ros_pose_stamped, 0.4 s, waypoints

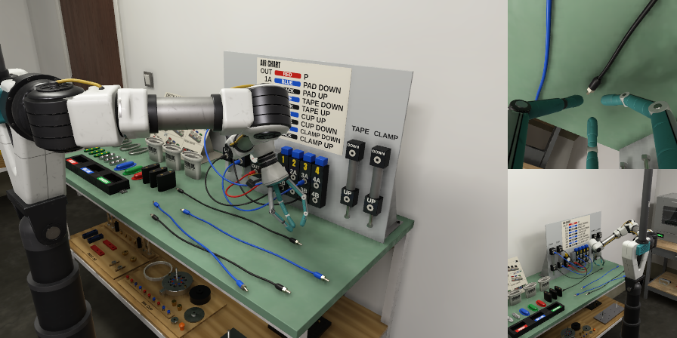R 598 -332 62, 7 -49 -87, 100 1 8, 30, tips 0 -22 199, 18 10 200, -19 11 199. Base. Camera -223 -933 668, 67 63 -38, 69 -72 1
pose: {position: {x: 0.5980, y: -0.3325, z: 0.0618}, orientation: {x: 0.687, y: 0.680, z: -0.150, w: 0.205}}
gripper: {position: 0.0301}
thumb: {thumb_x: 0.0000, thumb_y: -0.0216, thumb_z: 0.1994}
index: {index_x: 0.0183, index_y: 0.0104, index_z: 0.1998}
middle: {middle_x: -0.0188, middle_y: 0.0108, middle_z: 0.1993}
base: {forward: 0.0000, left: 0.0000, turn_left: 0.000}

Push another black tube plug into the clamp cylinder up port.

pose: {position: {x: 0.6003, y: -0.3319, z: 0.0266}, orientation: {x: 0.687, y: 0.681, z: -0.147, w: 0.208}}
gripper: {position: 0.0302}
index: {index_x: 0.0186, index_y: 0.0105, index_z: 0.1999}
middle: {middle_x: -0.0187, middle_y: 0.0103, middle_z: 0.1992}
base: {forward: 0.0001, left: -0.0001, turn_left: 0.000}
